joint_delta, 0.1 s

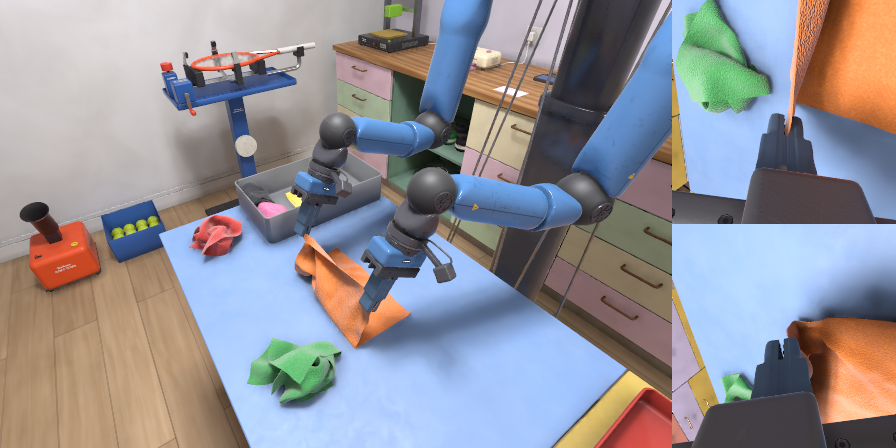R joints -5 7 106 1 -83 89, 573 -171 103, 49 5 -87, -87 -9 -49, 2. L joints -19 10 101 -7 -82 -77, 575 71 96, 48 -4 -87, -87 9 -48, 2. Torso joints 702. Base. Camera 850 402 607, -42 -66 -62, -83 56 -3

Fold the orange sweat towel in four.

R495445528493559508502 L483448530479551531498 B500500500
